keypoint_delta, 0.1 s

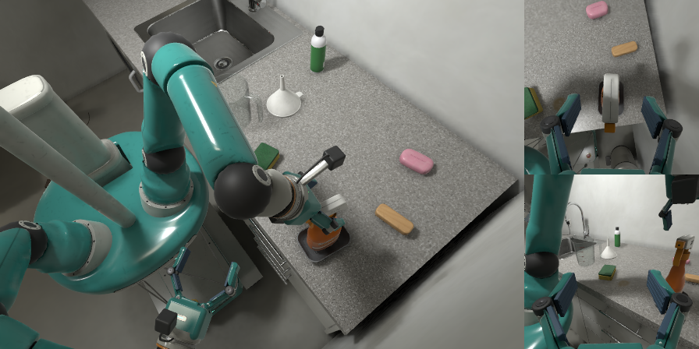R -155 565 144, 30 0 95, 95 0 -30, 90. L 60 532 229, 51 82 26, 45 0 -89, 80. Camera 788, -9 87 49, 99 10 0

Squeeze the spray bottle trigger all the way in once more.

R500500500500500500500500500 L484464492502501496498501504
